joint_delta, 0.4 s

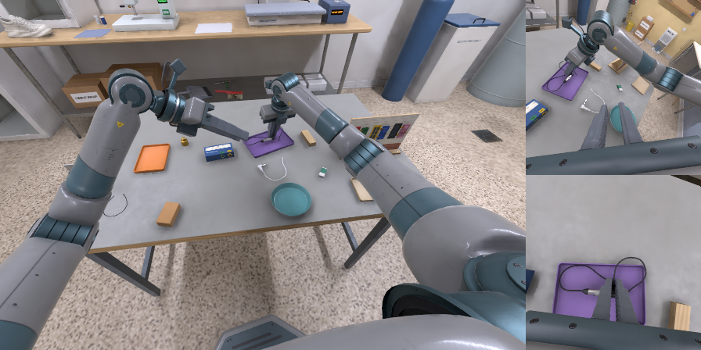R joints 59 26 -42 70 -136 89 21, 816 -275 828, 32 4 -95, 8 -100 -1, 9. L joints 57 13 -38 106 -104 85 25, 586 -100 1031, 5 -78 -63, -75 -45 49, 23. Torso joints 666. Camera 132 -24 1388, 63 -20 -75, -29 -96 0

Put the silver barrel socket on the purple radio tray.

R490496508496490494494491 L499500500500500499499500
